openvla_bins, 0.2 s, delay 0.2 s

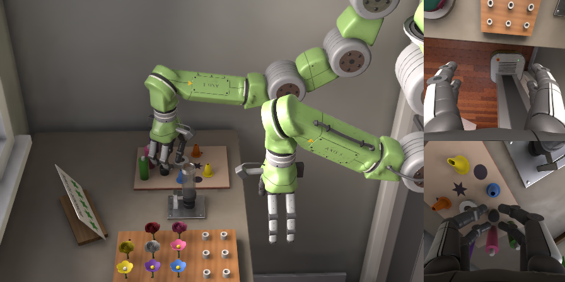R -118 55 1761, 1 80 61, -51 52 -68, 18, tips 18 -19 144, 18 14 143, -18 14 143, -18 -14 143. L 138 155 1387, 0 80 60, -8 -60 79, 126, tips 18 74 147, 18 -74 147, -18 -74 147, -18 74 147. Base. Camera 1168, 0 -80 -60

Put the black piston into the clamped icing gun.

128 128 128 128 128 128 68 128 128 128 128 128 128 128 128 128 128 128 128 128 128 128 128 128 128 255 128 128 128 128 128 128 128 128 128 128 128 128 128 128 128
